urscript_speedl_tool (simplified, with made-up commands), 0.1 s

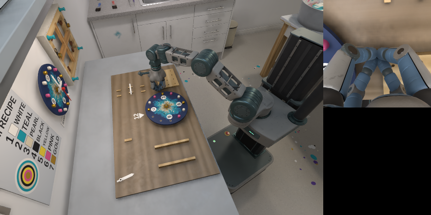R -70 796 814, 0 100 0, 60 0 80, 4, tips 0 -12 158, 11 0 158, 0 12 158, -10 0 158. Base. Camera 839, -5 77 63, 100 6 0

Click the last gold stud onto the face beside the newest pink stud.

speedl(in_tool([0.053, -0.037, 0.000, 0.00, 0.00, 0.00]), a=5)
rq_move(255)
set_thumb([0.000, 0.000, 0.000])
set_index([0.000, 0.000, 0.000])
set_middle([0.000, 0.000, 0.000])
set_ring([0.000, 0.000, 0.000])
set_base([0.000, 0.000, 0.00])
